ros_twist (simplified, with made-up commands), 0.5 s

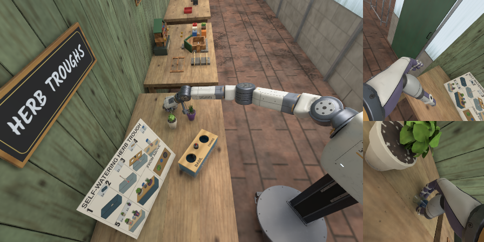R 519 -827 19, -13 -42 -90, 95 -30 0, 30, tips 15 22 125, 24 65 126, 6 68 125, -9 40 66, -22 39 59. L 559 158 314, 51 -77 -39, -80 -59 11, 96, tips 15 12 123, 21 -106 124, 4 -106 125, -13 -107 122, -28 -104 102. Camera 724 -16 859, -20 -62 -76, -91 40 -8

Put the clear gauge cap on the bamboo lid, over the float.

right_twist: {linear: {x: -0.068, y: 0.016, z: 0.111}, angular: {x: 0.00, y: -0.01, z: -0.28}}
right_gripper: {position: 0.012}
right_thumb: {thumb_x: 0.002, thumb_y: 0.034, thumb_z: -0.009}
right_index: {index_x: -0.002, index_y: -0.011, index_z: -0.004}
right_middle: {middle_x: -0.001, middle_y: -0.017, middle_z: -0.006}
right_ring: {ring_x: 0.000, ring_y: 0.000, ring_z: -0.010}
right_little: {little_x: 0.002, little_y: 0.002, little_z: -0.009}
left_twist: {linear: {x: 0.000, y: 0.000, z: 0.000}, angular: {x: 0.00, y: 0.00, z: 0.00}}
left_gripper: {position: 0.096}
left_thumb: {thumb_x: 0.000, thumb_y: 0.000, thumb_z: 0.000}
left_index: {index_x: 0.000, index_y: 0.000, index_z: 0.000}
left_middle: {middle_x: 0.000, middle_y: 0.000, middle_z: 0.000}
left_ring: {ring_x: 0.000, ring_y: 0.000, ring_z: 0.000}
left_little: {little_x: 0.000, little_y: 0.000, little_z: 0.000}
